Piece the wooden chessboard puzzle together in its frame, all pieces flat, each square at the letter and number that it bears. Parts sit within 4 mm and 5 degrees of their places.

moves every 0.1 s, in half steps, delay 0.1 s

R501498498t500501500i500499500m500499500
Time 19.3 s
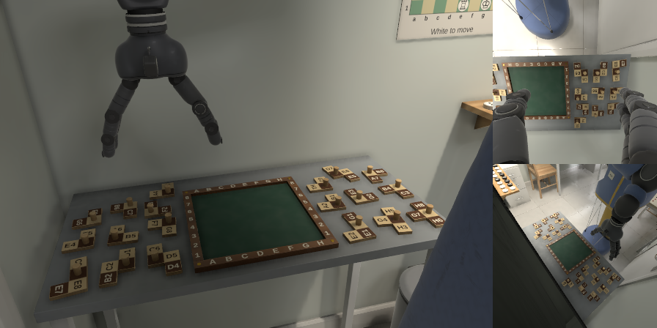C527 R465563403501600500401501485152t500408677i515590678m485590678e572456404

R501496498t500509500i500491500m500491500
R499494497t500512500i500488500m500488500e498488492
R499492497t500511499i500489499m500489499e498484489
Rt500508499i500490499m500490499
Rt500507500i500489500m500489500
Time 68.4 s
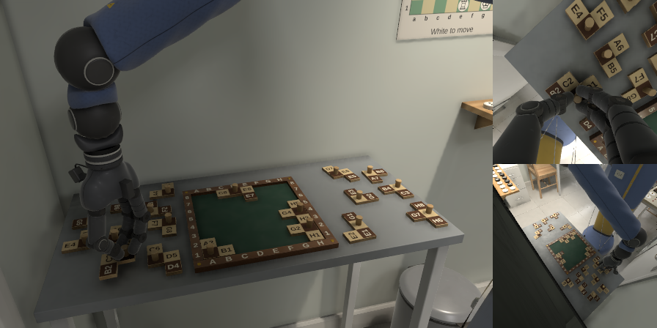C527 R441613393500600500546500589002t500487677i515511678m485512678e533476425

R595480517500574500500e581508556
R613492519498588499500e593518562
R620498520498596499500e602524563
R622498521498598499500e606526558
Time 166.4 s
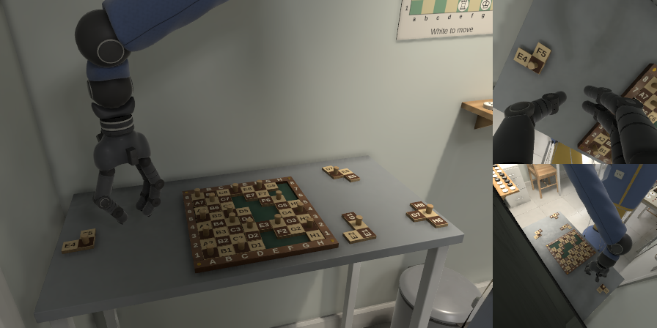C527 R437610418501600499572500570028t500474677i515525678m485524678e538473428

R390504466e408538432
R412510473
R445512484
R477510491
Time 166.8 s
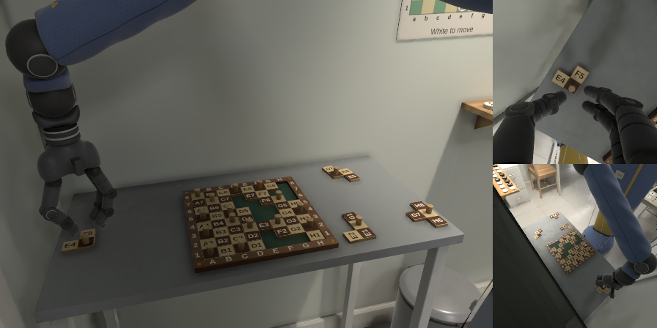C527 R415611411501600500571499570028t500474677i515525678m485524678e518479413

R497506498
R501502498501498503500
hold
hold
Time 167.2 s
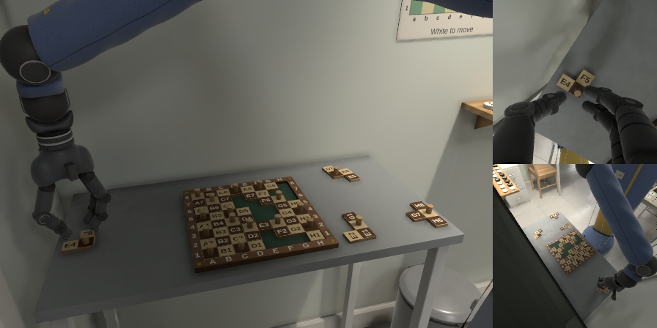C527 R414613410500600500570500571028t500474677i515525678m485524678e515481411

hold
hold
hold
R503498499
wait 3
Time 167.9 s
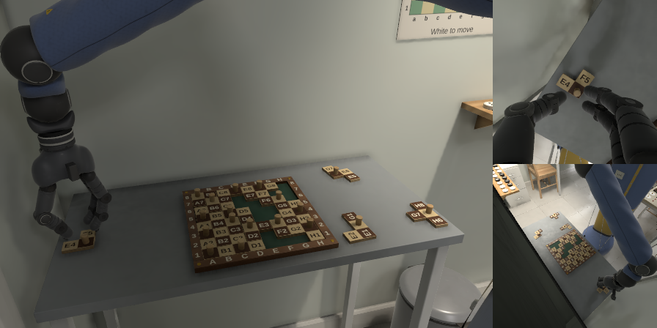C527 R414613411500600500570500571028t500474677i515525678m485524678e516481411

R502506501t500506500i500495500m500494500
R502514501
R502522501t500506500i500495500m500494500
R502524501t500506500i500495500m500494500
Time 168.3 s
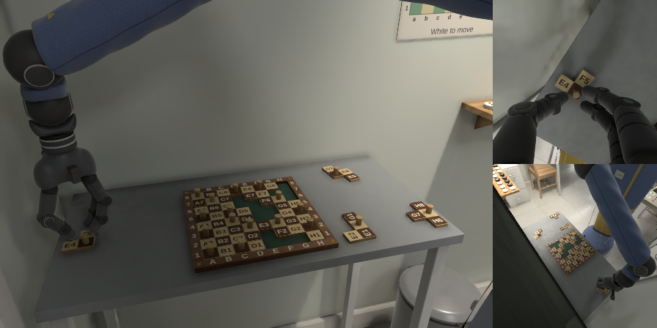C527 R414616411500600500570500571018t500479677i515520678m485519678e516483411

R501520498t500506500i500495500m500494500
R501514498t500506500i500495500m500494500
Rt500506500i500495500m500494500
Rt500506500i500495500m500494500
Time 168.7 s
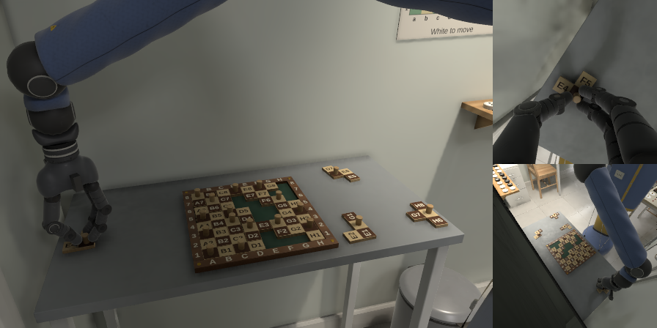C527 R414620411500600500570500571005t500486677i515515678m485513679e515486412

Rt500503500i500495500m500494500
Rt500502499i500498499m500498499
Rt500502498
Rt500503498
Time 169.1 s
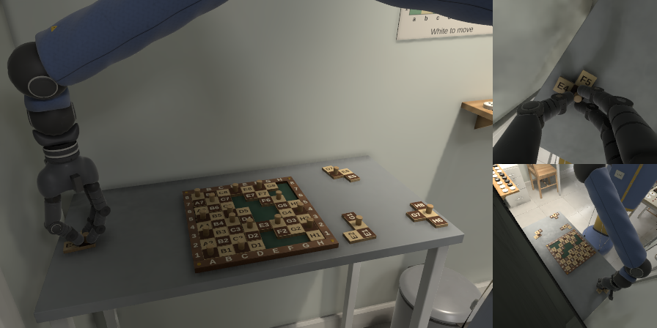C527 R414620411500600500570500571002t500487677i515514679m485510679e515485412

hold
Ri500498499
R501496498
R499486497
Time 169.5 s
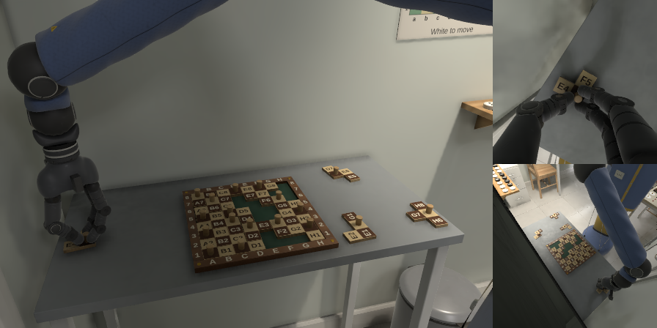C527 R414620411500600500570500571002t500488677i515514678m485510678e515485412

R501472498
R506456499
R514448500
R543454505
